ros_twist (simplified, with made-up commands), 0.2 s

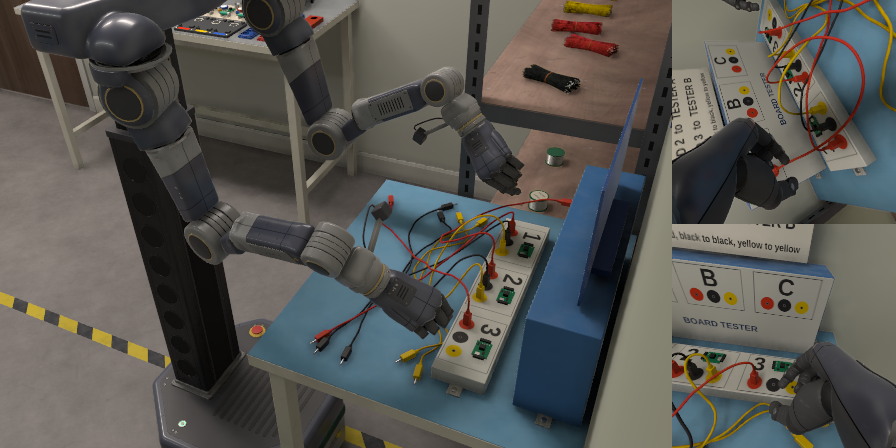R 584 -159 81, 16 50 -85, 98 -20 7, 9, tips 15 30 124, 16 64 126, 6 44 74, -10 40 66, -21 39 59. L 618 184 146, 60 43 -67, -40 89 20, 8, tips 15 -30 124, 15 -64 126, 7 -44 72, -10 -40 62, -21 -39 58. Base. Camera 850 -964 896, -39 70 -59, 89 45 -5

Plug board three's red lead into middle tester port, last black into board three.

right_twist: {linear: {x: -0.060, y: -0.034, z: 0.006}, angular: {x: -0.57, y: 0.05, z: 0.08}}
right_gripper: {position: 0.009}
right_thumb: {thumb_x: 0.000, thumb_y: 0.000, thumb_z: 0.000}
right_index: {index_x: 0.000, index_y: 0.000, index_z: 0.000}
right_middle: {middle_x: 0.000, middle_y: 0.000, middle_z: 0.000}
right_ring: {ring_x: 0.000, ring_y: 0.000, ring_z: 0.000}
right_little: {little_x: 0.000, little_y: 0.000, little_z: 0.000}
left_twist: {linear: {x: -0.129, y: 0.015, z: -0.032}, angular: {x: -0.09, y: -0.08, z: 0.68}}
left_gripper: {position: 0.008}
left_thumb: {thumb_x: 0.000, thumb_y: 0.000, thumb_z: 0.000}
left_index: {index_x: 0.000, index_y: 0.000, index_z: 0.000}
left_middle: {middle_x: 0.000, middle_y: 0.000, middle_z: 0.000}
left_ring: {ring_x: 0.000, ring_y: 0.001, ring_z: 0.007}
left_little: {little_x: -0.001, little_y: 0.001, little_z: 0.006}
cmd_vel: {linear: {x: 0.000, y: 0.000}, angular: {z: 0.00}}
